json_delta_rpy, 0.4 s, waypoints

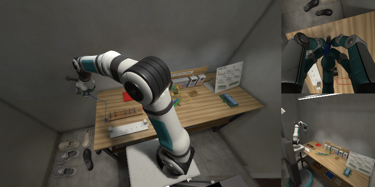R 541 421 366, 11 29 -95, 39 -89 -23, 18, tips 0 -22 145, 21 -6 147, 6 6 142, 12 -17 94, -13 -6 145. Base. Head -14 49. Camera 18 170 877, 64 -16 -75, -24 -97 0

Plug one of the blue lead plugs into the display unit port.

{"arm": {"position": {"x": -11.7, "y": -23.2, "z": 71.0}, "rotation": {"roll": 1.6, "pitch": 0.8, "yaw": -23.5}, "grip": 0.03, "thumb": {"thumb_x": 0.0, "thumb_y": 3.4, "thumb_z": -1.6}, "index": {"index_x": 0.0, "index_y": -0.1, "index_z": 0.0}, "middle": {"middle_x": -9.2, "middle_y": -9.3, "middle_z": -8.5}, "ring": {"ring_x": 0.0, "ring_y": -0.1, "ring_z": -0.3}, "little": {"little_x": 9.7, "little_y": 5.4, "little_z": -6.2}}, "base": {"forward": 0.0, "left": -0.8, "turn_left": 0.0}, "head": {"pan": 1.0, "tilt": 0.0}}
